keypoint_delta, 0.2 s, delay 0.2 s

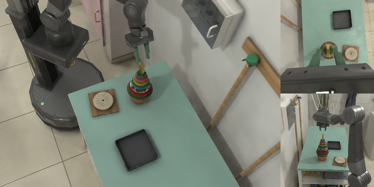R 69 1104 806, 20 89 -41, -91 0 -42, 36. Base. Camera 1454, 5 87 49, 100 -5 0

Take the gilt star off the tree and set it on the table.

R500518497499501500499501500 B500500500
